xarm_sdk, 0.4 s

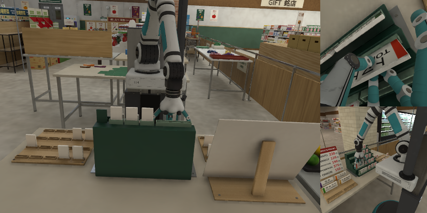R 475 129 103, 0 0 -100, 100 2 0, 6, tips 0 -11 146, 89 -29 145, 7 9 146, -7 9 147, -89 -29 145. Base. Camera 1388 75 531, -94 1 -34, -1 100 4
arm.set_servo_cartesian([475.0, 129.2, 103.2, -179.8, 0.0, 91.3])
arm.set_gripper_position(31)
arm.move_thumb(0.0, -10.5, 146.1)
arm.move_index(89.4, -29.0, 144.7)
arm.move_middle(6.6, 9.0, 146.2)
arm.move_ring(-6.8, 8.6, 146.6)
arm.move_little(-89.3, -28.8, 145.0)
base.move(0.0, 0.0, 0.0)

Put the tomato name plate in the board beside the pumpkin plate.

arm.set_servo_cartesian([474.8, 129.3, 92.5, -179.9, 0.0, 91.3])
arm.set_gripper_position(0)
arm.move_thumb(0.0, -1.2, 140.7)
arm.move_index(89.9, -29.1, 144.6)
arm.move_middle(2.5, 2.2, 142.1)
arm.move_ring(-2.5, 0.9, 141.6)
arm.move_little(-89.7, -29.0, 144.7)
